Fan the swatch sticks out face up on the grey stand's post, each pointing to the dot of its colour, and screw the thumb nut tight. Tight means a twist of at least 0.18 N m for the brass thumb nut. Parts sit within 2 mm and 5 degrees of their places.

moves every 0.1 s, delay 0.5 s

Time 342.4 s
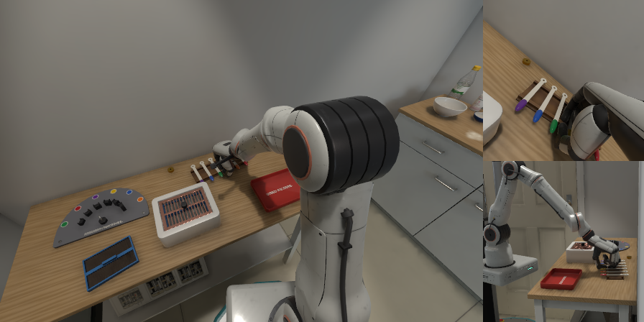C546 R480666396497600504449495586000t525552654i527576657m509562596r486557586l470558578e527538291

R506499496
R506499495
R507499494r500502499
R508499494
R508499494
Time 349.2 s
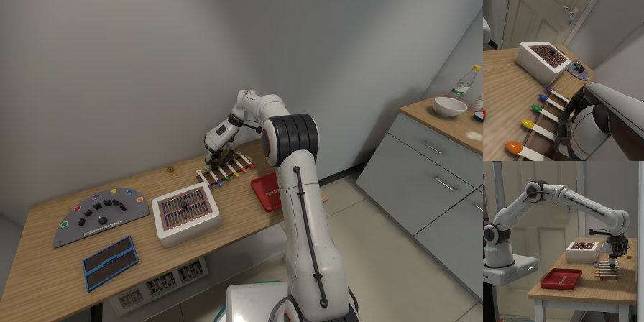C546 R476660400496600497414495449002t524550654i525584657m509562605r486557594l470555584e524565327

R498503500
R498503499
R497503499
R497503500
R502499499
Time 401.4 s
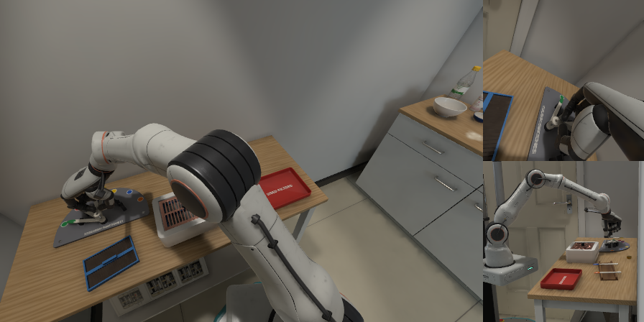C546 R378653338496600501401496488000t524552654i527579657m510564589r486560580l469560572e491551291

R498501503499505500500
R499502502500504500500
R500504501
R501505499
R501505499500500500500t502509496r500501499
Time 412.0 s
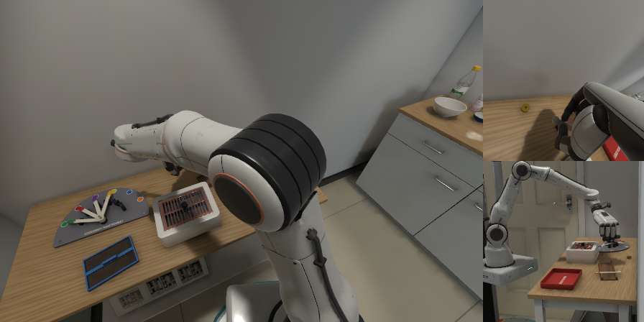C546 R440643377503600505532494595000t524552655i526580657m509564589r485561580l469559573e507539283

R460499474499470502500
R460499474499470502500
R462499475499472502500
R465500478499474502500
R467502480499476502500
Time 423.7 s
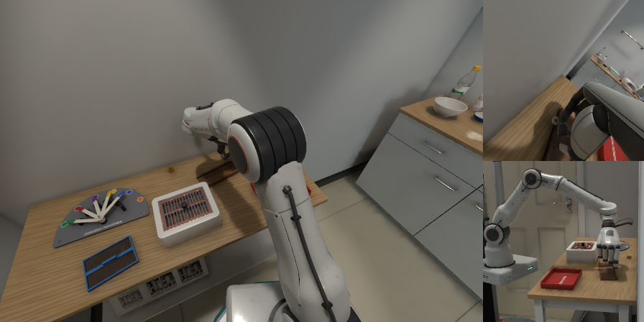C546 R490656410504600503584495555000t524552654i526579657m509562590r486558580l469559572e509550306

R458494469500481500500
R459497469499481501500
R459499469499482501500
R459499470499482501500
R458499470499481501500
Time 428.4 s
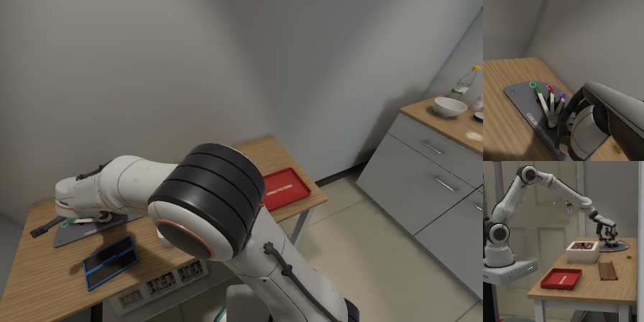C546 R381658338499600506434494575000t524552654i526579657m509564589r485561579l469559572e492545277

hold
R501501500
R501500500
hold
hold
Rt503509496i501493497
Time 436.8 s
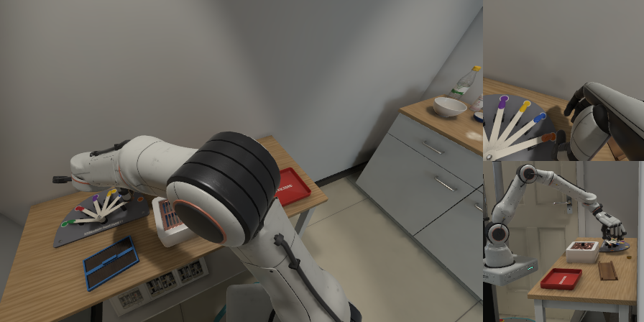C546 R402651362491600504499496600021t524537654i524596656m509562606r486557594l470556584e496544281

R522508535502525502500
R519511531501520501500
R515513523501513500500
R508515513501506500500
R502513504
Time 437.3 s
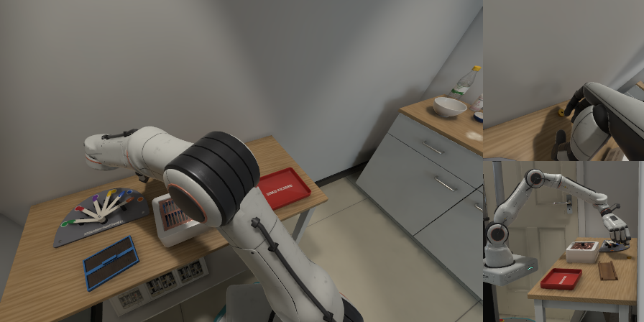C546 R415652383488599510550497586021t524537654i524596656m509562606r486557594l470556584e491550289

hold
hold
R501498499501500500500
hold
hold
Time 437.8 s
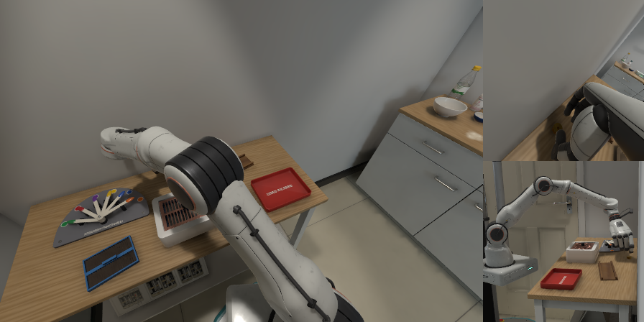C546 R422659396490599514571498570021t524537654i524596656m509562606r486557594l470556584e486560299

hold
hold
R501499498
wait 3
R494506497
R490514496
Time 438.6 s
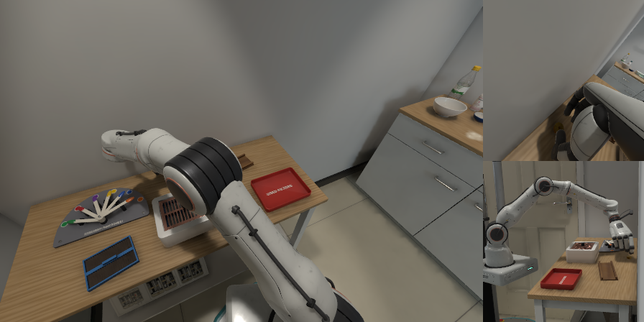C546 R422660396490598515571497570021t524537654i524596656m509562606r486557594l470556584e485561299

R495515497
R503511500500500500500
R506507501
R506506501
R504503501
R502501500
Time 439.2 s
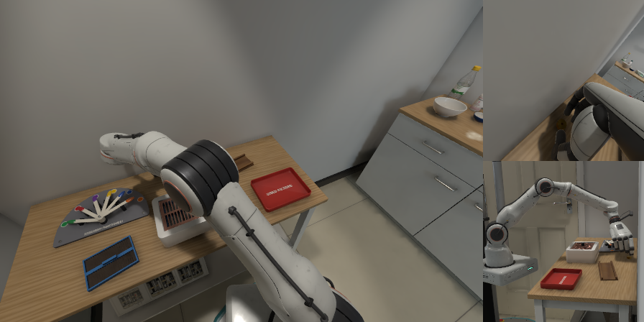C546 R420663395490598515571497570021t524537654i524596656m509562606r486557594l470556584e483563300

hold
R501500499
hold
Rt500500501
Rt500502501i500497500
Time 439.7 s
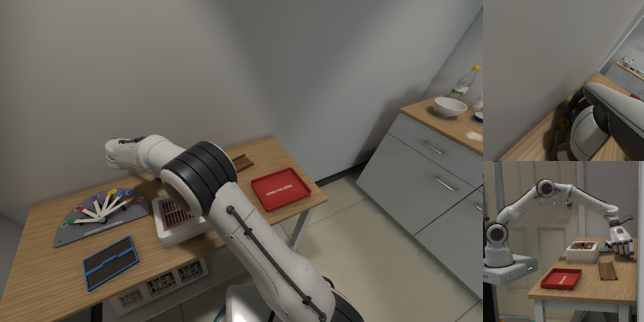C546 R422668395490598514571497570021t524537654i524596656m509562606r486557594l470556584e483564301

Rt501505500i501495500
hold
Rt500503500i500495500
Ri500495500
Rt500502500i501495500
Rt500503500i501495500
Rt500499500i500499499
Rt500501499i500498498m500500498r500500498l500500499
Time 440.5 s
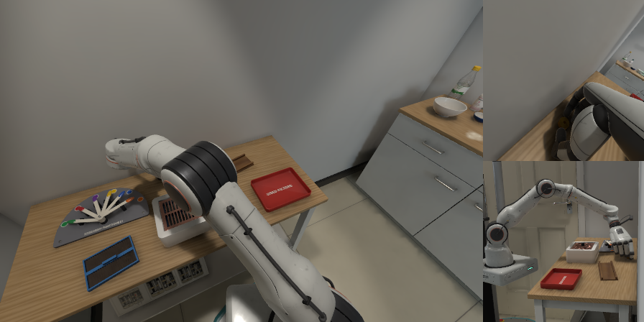C546 R422668395490598514571497570015t524541654i525592656m509562606r486557594l470556584e483564301

Rt500504499i500496498m500499495r500500496l501500496
Rt500505499i501495498r500500496l501501496
Rt500506499i501494498m500500495r500500496l501501496
R501500500m500500495r500500496l501501497
Rm500500496r500501496l501501497
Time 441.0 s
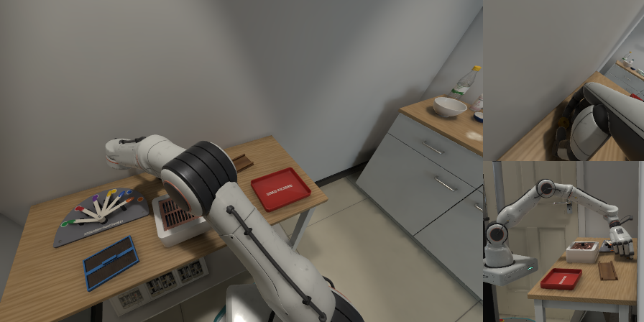C546 R422668395490598514571497570011t525542654i525587657m509562606r486557594l470556584e483564301

Rm500500496r500501496l500501497
Rt501506499m500500496r500501496l500501497
Rm500500496r499501496l500501497
Rm500501496r499501497l500501497
hold
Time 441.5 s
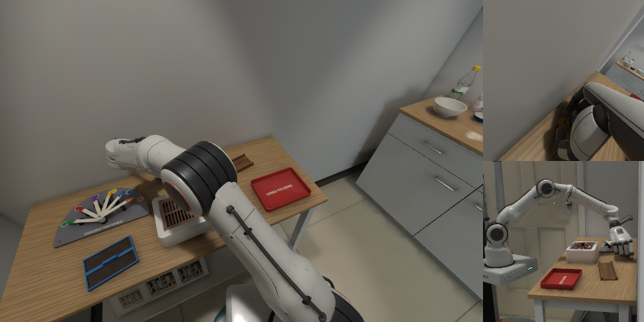C546 R422668395490598514571497570010t524543654i525586656m509561598r486557588l470557579e483564301

Rm500502498r500502498
hold
R501498499
R501492499r499502499
R501484498
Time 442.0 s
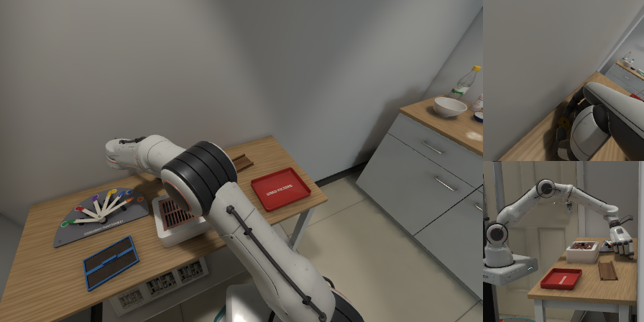C546 R422668396490598514571497570010t524543654i525586656m509562591r486558582l469559574e483564301

R500474494500495500500
R498470488500489500500
R494471481501481500500
R490476475500474500500
R488482471500471500500
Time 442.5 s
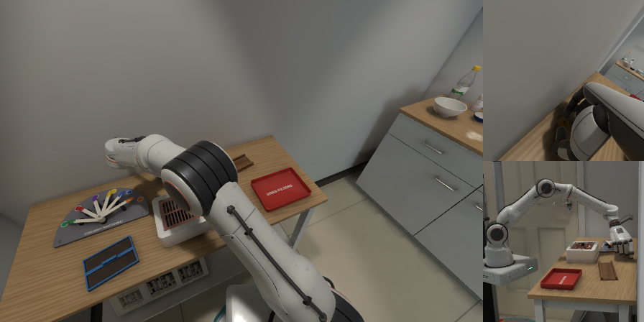C546 R422666395490598514571497570011t525543654i525586656m509564589r486561580l469559573e483564300

R487487470500471500500
R485491468500471500500
R484493469500471501500
R483495470500471501500
R483496472499471501500
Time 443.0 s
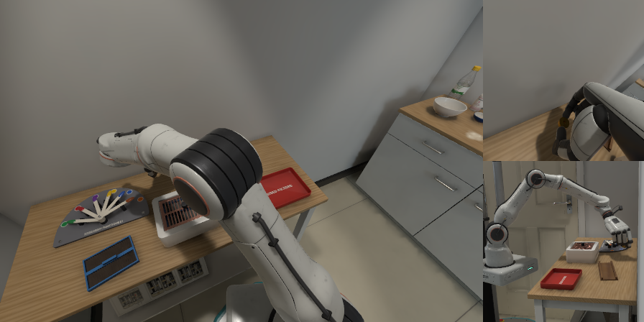C546 R418653386486598511544496590011t525543654i525586656m509564589r485561580l469559573e492551292

R483498473499471501500
R483498475499472501500
R485499479499476501500
R487498484499480502500
R489499487498483502500
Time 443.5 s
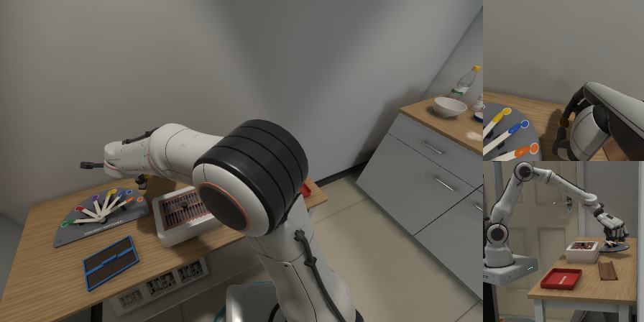C546 R408649369484599503490496599011t525543654i525586656m509564589r485561580l469559573e503541282

R488499487499483501500
R488499487499484501500
R488498488499484501500
R488499488499484501500
R487499488499483501500
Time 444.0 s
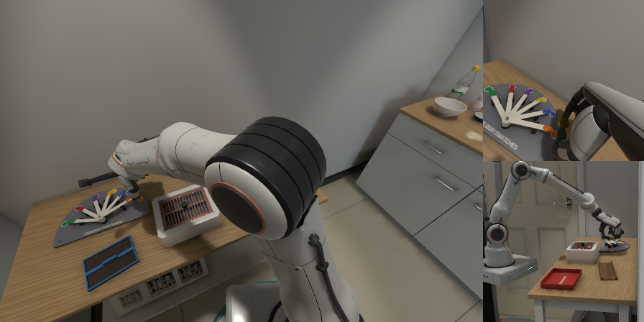C546 R400649357484599495447496585011t525543654i525586656m509564589r485561580l469559573e506539280

R486499487499481501500
R484499486499480502500
R481500483498476502500
R478501480498473501500
R477502479499475501500
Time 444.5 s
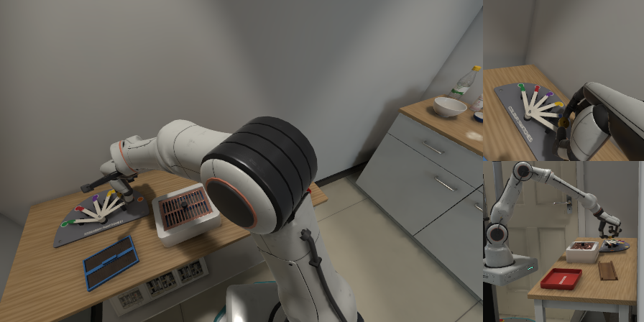C546 R394649350487599490424497564011t525543654i525586656m509564589r485561580l469559573e505540282

R478504478499479502500
R485508483498487502500
R492511491498495501500
R496508496
R499502498499500501500
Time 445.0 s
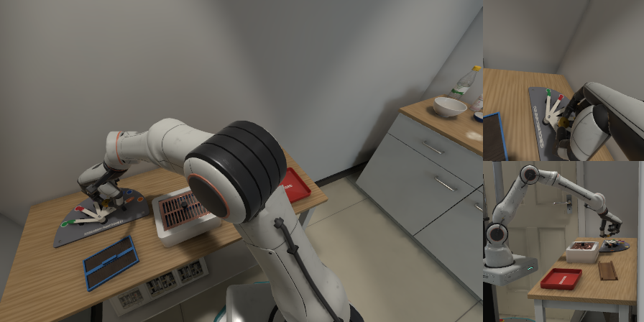C546 R384650340493599486403497526011t525543654i525586656m509564589r485561580l469559573e499545288

hold
hold
hold
R500501500499500499500
R500503500499500497500
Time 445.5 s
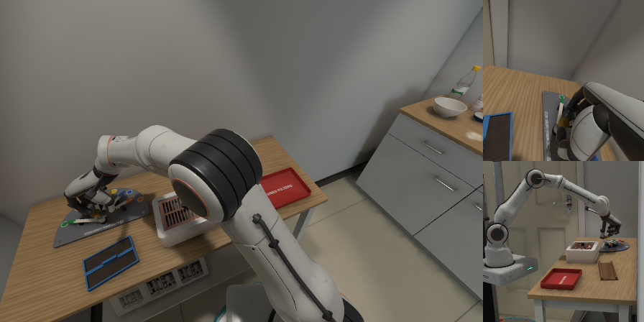C546 R378654334495599484401496510011t525543654i525586656m509564589r485561580l469559573e492551291

R501504499499500497500
R501503499
R501502499
R500501499
R501501499
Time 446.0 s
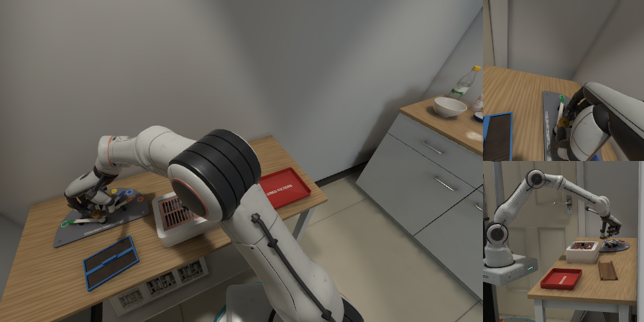C546 R378655334496598482400498510011t525543654i525586656m509564589r485561580l469559573e491551292

R501501500
R501501500
Rt501506497i501495499
R501500499
hold
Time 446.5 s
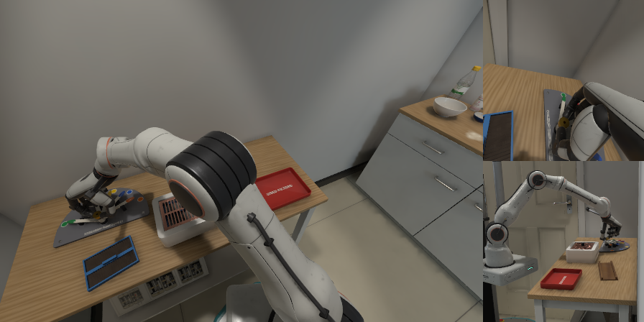C546 R378657334498598482400500510011t525543654i525586656m509564589r485561580l469559573e490552292

hold
Rt500505498i500495498
Rt500502499i500498499
Rt500499500i501500500
Rt500499500i500501500
Rt500498500i500502500
Rt500498500i499503500
Rt500495501i499505500m500500501r500500501l500500501
Rt499497500i499505500m500499507r500500504l501498505
Rt499500500m500499508r500499506l500498504
Ri500501500m500500509r500498505l501498508
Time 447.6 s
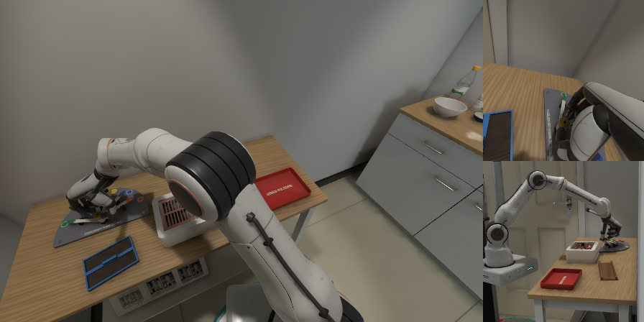C546 R378658334498598482400500510013t525542654i525588657m509564589r485561580l469559573e490553292

R501498499501500500500m500500508r500499504
R500498496505500500500m499499507r501497506l501499506
R500499491509500501500l501500502
R500499488511500501500m500500502r500498504l501500502
R500499488512500501500r499500503
R509499490509500500500
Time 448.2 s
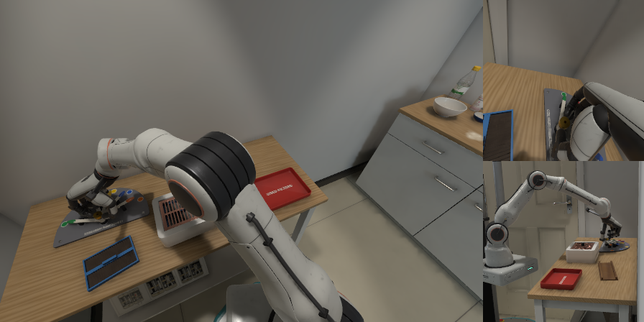C546 R378658334498598482400500510018t524539654i524594657m509563598r485560586l469557578e490553292

R521500492
R516499504
R503499517
R501499525
R508499529
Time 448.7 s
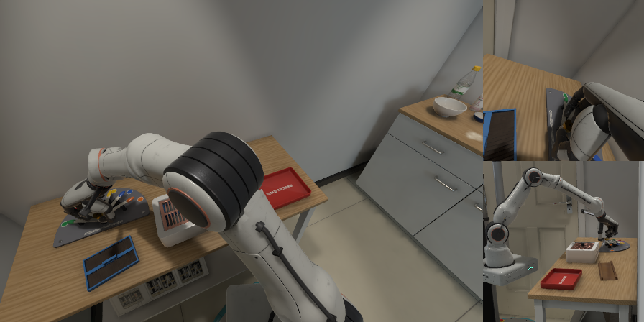C546 R377658331496600497400497509017t524539654i524594657m509562605r486557593l470556585e492548286

R495500521i499493498
R472500510i500492497
R473500494i500498499
R492499482
R499497476
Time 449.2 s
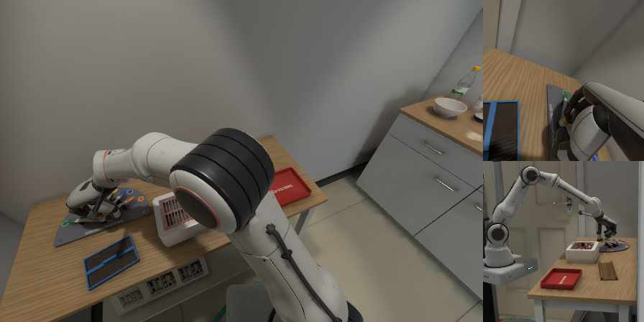C546 R382658335497600501400497509020t524539654i524600658m509562605r486557594l470556585e495546286

R494499473t504502500i500501500
R508500479t506506499
R530499489t504507499
R528498505t501502500
R509498517t499500500
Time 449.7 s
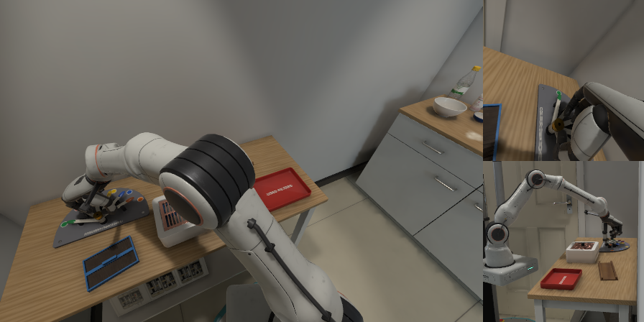C546 R375658337498600500400498509019t521538654i524593656m509562605r486557594l470556585e490551288

R502500524i500499500
R508500528t499499500
R495500521i500493499
R472500510i500492498
R474500494i500498500
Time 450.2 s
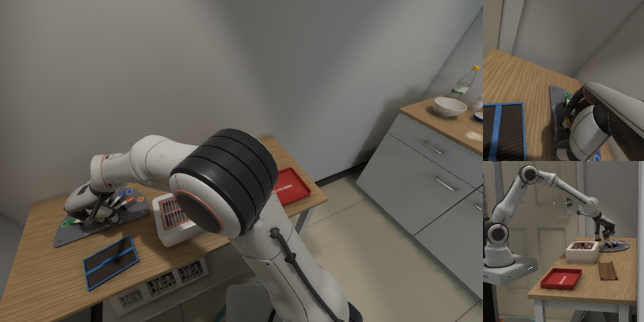C546 R382658330496600501401496509017t526540654i524595656m509562605r486557594l470556585e496545284

R494499481i500501500
R500497475
R494499474
R508500480t504506499
R530499490
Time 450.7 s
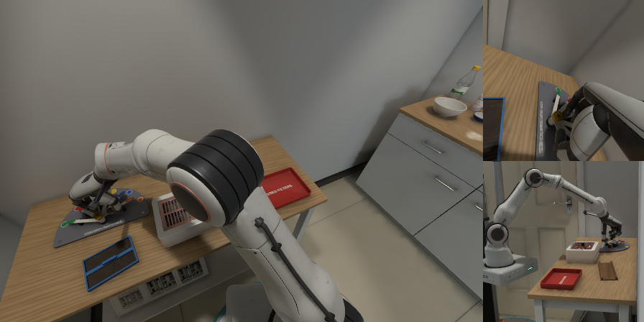C546 R377658340497600500400497509017t525539655i524593656m509562605r486557594l470556585e490551290

R528498505
R509498517t500499500
R502500524
R508500528t499499500i499498500
R495500521i500493499
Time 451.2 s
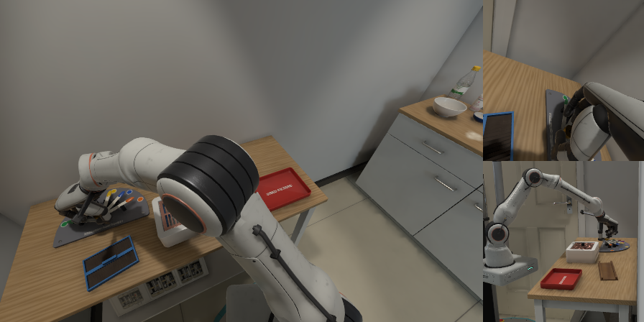C546 R376658330497600500400497509019t524538655i524594656m509562605r486557594l470556585e492548285

R472500510i501492498
R474500494i500498499
R493499481i500501500
R500497475
R494498473t504502500
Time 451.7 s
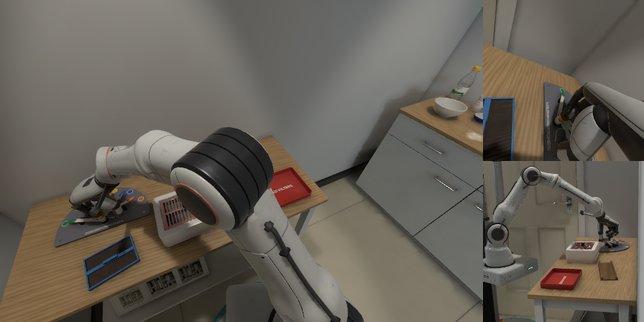C546 R383658338497600501400497509020t524539655i523599658m509562605r486557594l470556585e495547287

R508499480t505505499
R530499491t504507498
R529499505t501502499
R510499517t499500500
R502500524
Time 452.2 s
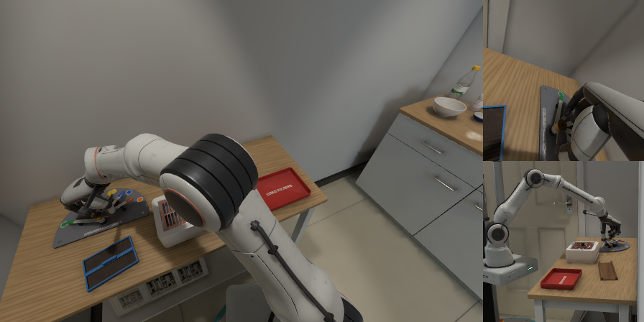C546 R375658334497600500400497509022t520535656i524594656m509562605r486557594l470556585e490550287

R508500528
R495500521i500493498
R473500510i501492497
R474500494i500498499
R492499482
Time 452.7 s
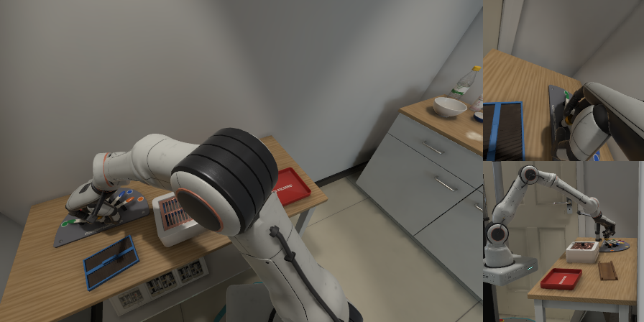C546 R382658332496600500400496509018t525540654i525596657m509562605r486557594l470556585e495546285

R499497476i500501501
R495498473t504502500
R508499479t505506499
R530499490
R528499505
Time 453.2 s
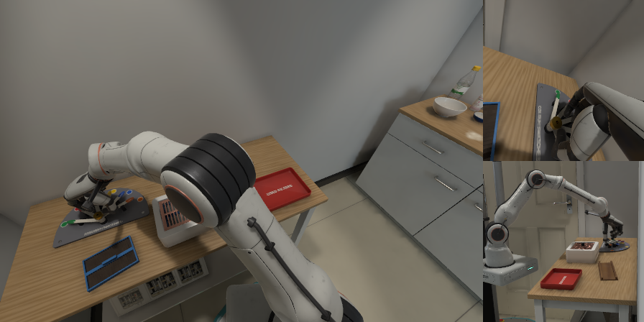C546 R375658339498600500400498509017t523539654i524593656m509562605r486557594l470556585e490552289

R509499517t499500500
R503500524t499499500
R508500528i499498499
R495500521
R472500509i500492498
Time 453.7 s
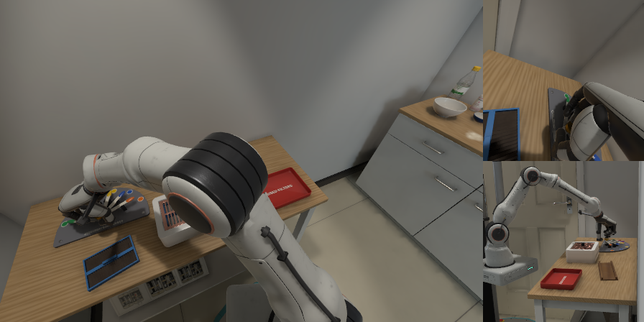C546 R380658329497600501400497509017t525540655i524594657m509562605r486557594l470556585e495546284

R474500494i500498500
R493499482
R500497476i500501500
R494498474t504502500
R499499482t505505499
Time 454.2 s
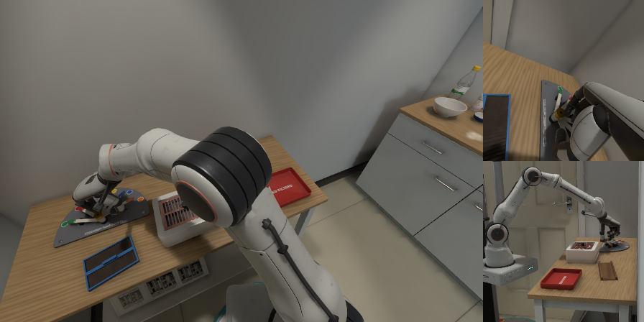C546 R381658339497600500400497509018t524539655i524595656m509562605r486557594l470556585e493548288

R512499495t504507498
R516499507t501503499
R510499514t499500500
R504499511
hold
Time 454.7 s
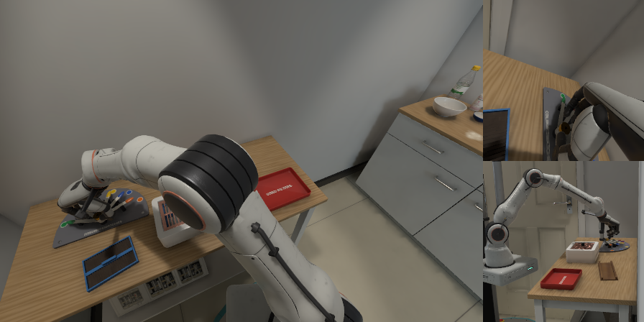C546 R374658332497600500400497509023t523534656i524594656m509562605r486557594l470556585e490550286

hold
R501499500
R501499499
R499498493
R497497485
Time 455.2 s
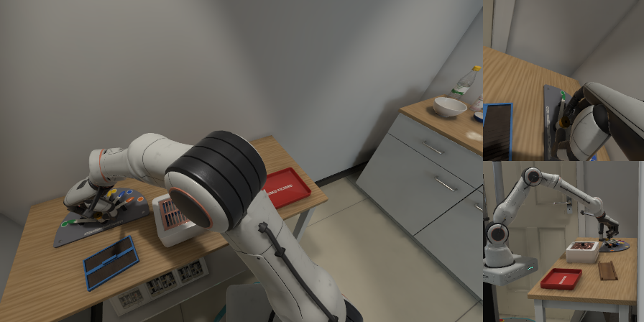C546 R378658334497600500400497509017t525540654i524594656m509562605r486557594l470556585e493548286

R506498485
R519499491
R516499504
R503499517
R501499526
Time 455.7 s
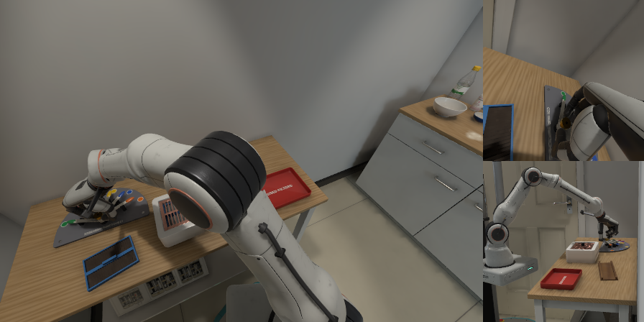C546 R378658333497600500400497509017t524540654i524594656m509562605r486557594l470556585e493548286

R508499529
R495500521i500493498
R472500510i501492498
R474500494i500498499
R493499482i500501500
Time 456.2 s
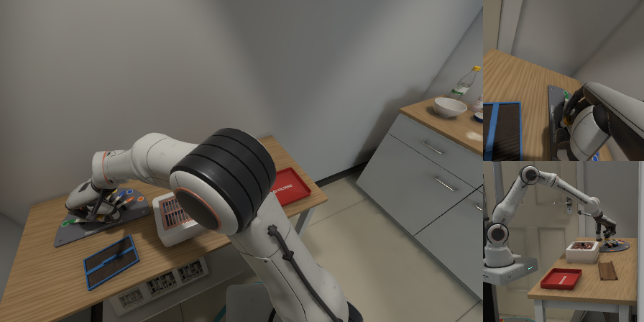C546 R382657333497600501400497509019t524540654i525598657m509562605r486557594l470556585e496546285

R499497476
R495498473
R508499479t505506499
R530499490t504507498
R528499505t501502499
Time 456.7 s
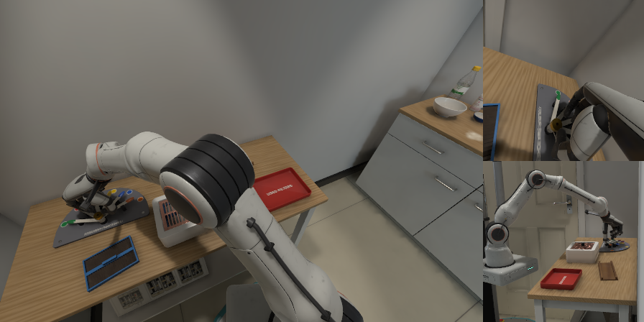C546 R375658338498600500400498509018t522538655i524593656m509562605r486557594l470556585e490552289

R509499517t499500500
R502500525
R508500531
R495500522i499494499
R472499509t500499500i500493498
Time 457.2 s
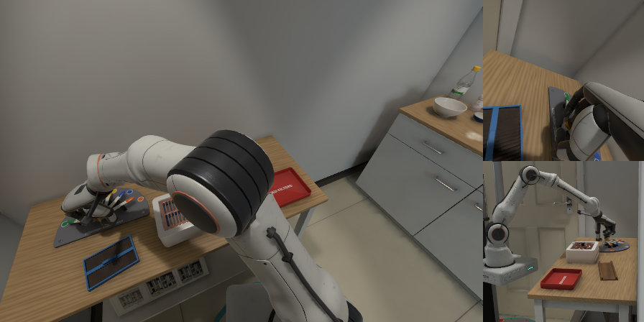C546 R382657330496600501401496509016t526540654i524594656m509562605r486557594l470556585e495546284

R473500494
R493500482i500499500
R500498476i500501500
R495499473t503502500
R508499479t505506499
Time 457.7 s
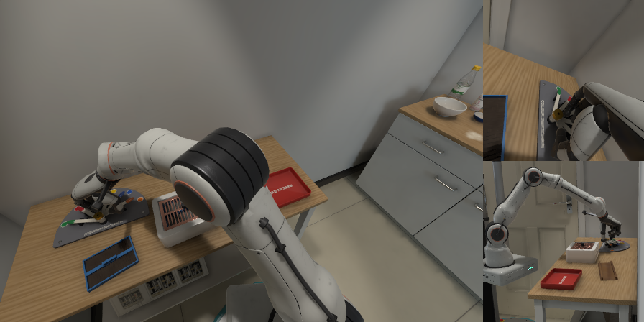C546 R379657340497600500400497509017t524540654i524594657m509562605r486557594l470556585e493548288

R530499490t503507499
R528499505t501502500
R509499517t499500500
R502500526t499499500
R508499531
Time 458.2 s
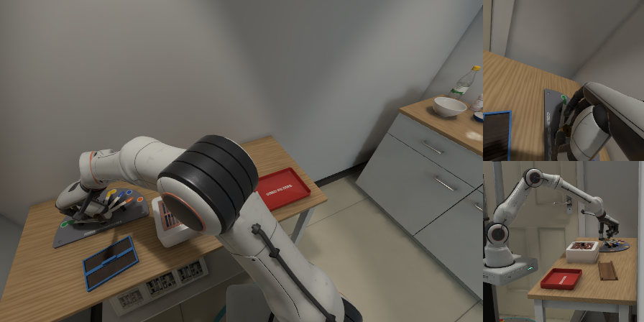C546 R374658331497600500400497509021t524536655i524594656m509562605r486557594l470556585e490549286

R495500521i499493499
R472499509i500492499
R473500494i500498500
R492499482
R500498476i500501500
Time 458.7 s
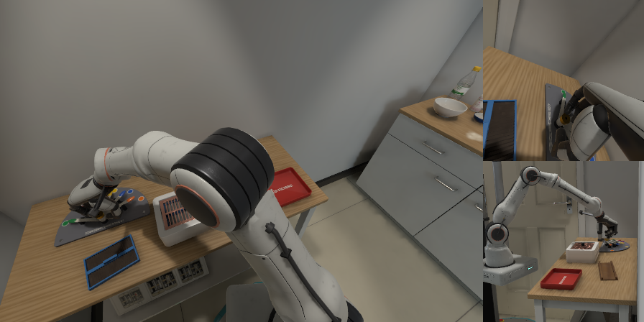C546 R382657336497600501400497509020t525540654i524600658m509562605r486557594l470556585e495546286

R495499474
R508499479t505505499
R530499490t503507499
R528499505t501503500
R508499517t499500500
